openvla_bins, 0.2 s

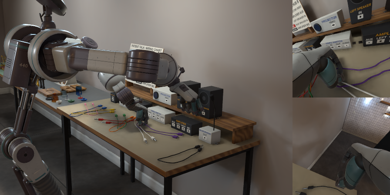R 224 83 1752, 21 89 39, 58 21 -78, 20, tips 24 30 133, 25 87 135, 9 54 93. L -14 178 2286, 18 97 16, -45 23 -86, 0, tips 24 -50 132, 28 -63 134, 8 -55 82. Base. Camera 1571, 0 -97 -26

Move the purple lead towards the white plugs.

128 128 128 128 128 128 44 128 128 128 128 128 128 128 128 128 128 128 128 128 128 128 0 128 128 128 128 128 128 128 128 127 128 128 128
